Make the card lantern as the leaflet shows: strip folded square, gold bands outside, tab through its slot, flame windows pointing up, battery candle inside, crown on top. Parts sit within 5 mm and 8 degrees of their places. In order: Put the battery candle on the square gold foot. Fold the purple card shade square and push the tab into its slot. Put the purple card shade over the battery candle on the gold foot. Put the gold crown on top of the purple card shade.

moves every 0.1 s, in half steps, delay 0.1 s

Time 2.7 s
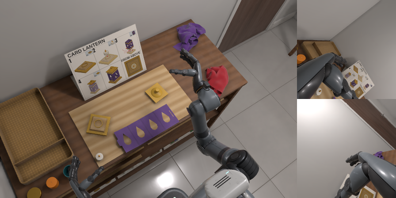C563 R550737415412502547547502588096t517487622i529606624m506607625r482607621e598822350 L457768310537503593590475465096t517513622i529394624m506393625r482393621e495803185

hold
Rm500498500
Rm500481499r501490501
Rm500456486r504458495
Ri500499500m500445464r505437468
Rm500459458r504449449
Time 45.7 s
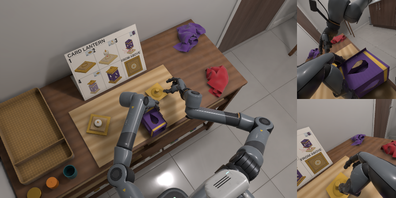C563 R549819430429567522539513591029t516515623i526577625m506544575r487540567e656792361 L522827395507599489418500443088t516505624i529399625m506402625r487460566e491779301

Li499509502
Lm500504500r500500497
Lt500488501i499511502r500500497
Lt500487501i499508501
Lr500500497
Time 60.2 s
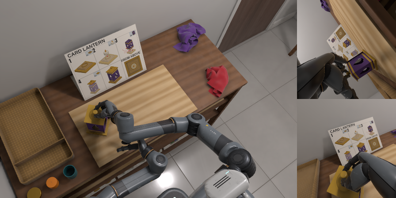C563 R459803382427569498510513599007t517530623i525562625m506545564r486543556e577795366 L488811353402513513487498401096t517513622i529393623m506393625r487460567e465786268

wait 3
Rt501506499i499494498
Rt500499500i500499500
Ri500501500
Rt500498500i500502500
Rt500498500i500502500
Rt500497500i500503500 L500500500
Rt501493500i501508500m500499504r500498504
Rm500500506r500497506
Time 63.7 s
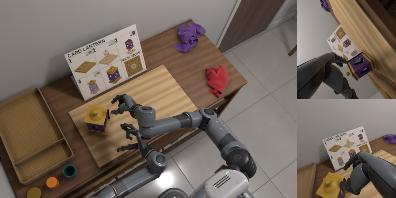C563 R480787382427569498510513599021t517521623i526572625m506544575r487540566e590795373 L488811353402513513487498401096t517513622i529393623m506393625r487460567e465786268

done
